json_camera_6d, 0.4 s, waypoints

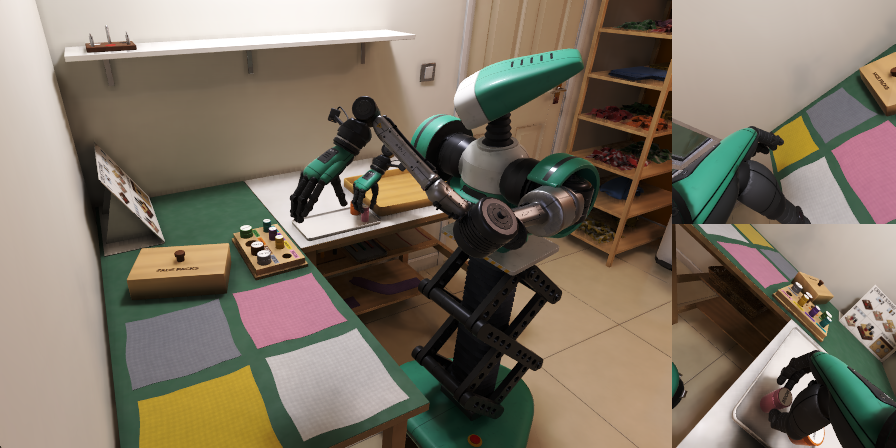R 112 -61 1724, 0 88 47, -83 26 -49, 33, tips 15 23 124, 24 72 125, 6 71 125, -10 40 66, -21 39 60. L -35 -36 1005, 0 89 46, 86 -24 45, 96, tips 15 12 123, 21 -106 124, 4 -106 125, -13 -107 122, -28 -104 102. Base. Camera 815, 0 -88 -47
{"right": {"position": [0.112, -0.061, 1.724], "rotation": [0.555, 0.392, -0.734, -0.832, 0.259, -0.491], "gripper": 0.033, "thumb": [0.015, 0.023, 0.124], "index": [0.024, 0.072, 0.125], "middle": [0.006, 0.071, 0.125], "ring": [-0.010, 0.040, 0.066], "little": [-0.021, 0.039, 0.060]}, "left": {"position": [-0.035, -0.036, 1.005], "rotation": [-0.504, -0.399, 0.766, 0.863, -0.237, 0.445], "gripper": 0.096, "thumb": [0.015, 0.012, 0.123], "index": [0.021, -0.106, 0.124], "middle": [0.004, -0.106, 0.125], "ring": [-0.013, -0.107, 0.122], "little": [-0.028, -0.104, 0.102]}, "base": [0.000, 0.000, 0.000]}

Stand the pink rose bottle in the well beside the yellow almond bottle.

{"right": {"position": [0.112, -0.061, 1.724], "rotation": [0.555, 0.392, -0.734, -0.832, 0.259, -0.491], "gripper": 0.020, "thumb": [0.015, 0.030, 0.124], "index": [0.024, 0.065, 0.125], "middle": [0.006, 0.063, 0.125], "ring": [-0.011, 0.040, 0.066], "little": [-0.021, 0.039, 0.060]}, "left": {"position": [-0.035, -0.036, 1.005], "rotation": [-0.505, -0.399, 0.766, 0.863, -0.237, 0.445], "gripper": 0.096, "thumb": [0.015, 0.012, 0.123], "index": [0.021, -0.106, 0.124], "middle": [0.004, -0.106, 0.125], "ring": [-0.013, -0.107, 0.122], "little": [-0.028, -0.104, 0.102]}, "base": [0.000, 0.000, 0.000]}
